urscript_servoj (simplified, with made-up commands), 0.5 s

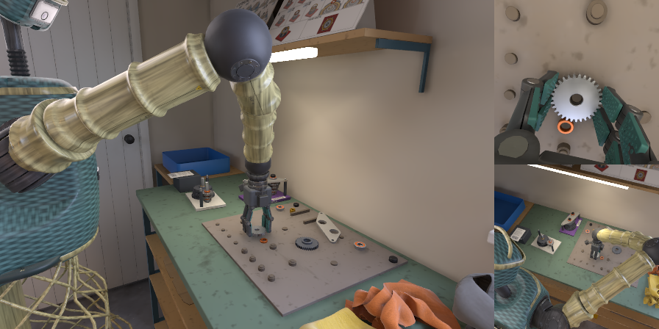R joints 123 35 37 115 -75 -50 -26, 661 -181 35, 0 1 -100, 100 -3 0, 59. Torso joints 645. Base. Camera 236 -998 499, 42 87 -26, 90 -43 0
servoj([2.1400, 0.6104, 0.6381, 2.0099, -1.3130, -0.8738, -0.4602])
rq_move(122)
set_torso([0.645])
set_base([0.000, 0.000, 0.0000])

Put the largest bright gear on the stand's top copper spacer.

servoj([2.2058, 0.5913, 0.6903, 2.0282, -1.2345, -0.9351, -0.4535])
rq_move(144)
